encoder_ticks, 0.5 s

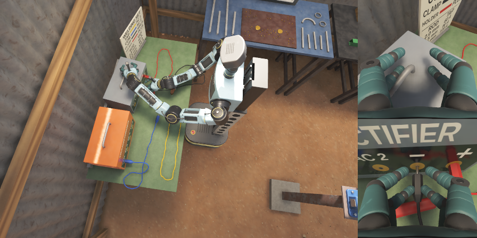R joints 26 -8 -43 96 -26 -89 137, 565 -3 879, 75 -12 -65, -16 -99 0, 26, tips 19 -21 131, 19 21 131, -19 13 129, -19 -12 129. L joints 66 4 -37 56 70 -61 55, 686 -56 1006, 40 -75 -53, -88 -47 0, 40, tips 19 28 131, 19 -28 131, -19 -32 131, -19 28 131. Torso joints 638. Base. Camera 306 642 2204, 0 -31 -95, -99 -14 5
2349,1960,1562,3146,1752,1034,3611,26,19,-21,131,19,21,131,-19,13,129,-19,-12,129,2799,2097,1622,2688,2841,1353,2678,40,19,28,131,19,-28,131,-19,-32,131,-19,28,131,638,0,0,2048

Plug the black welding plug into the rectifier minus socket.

2347,1963,1559,3147,1748,1038,3615,26,19,-22,131,19,21,131,-19,-7,120,-19,7,120,2781,2113,1614,2739,2818,1354,2737,40,19,28,131,19,-28,131,-19,8,116,-19,28,131,638,0,0,2048
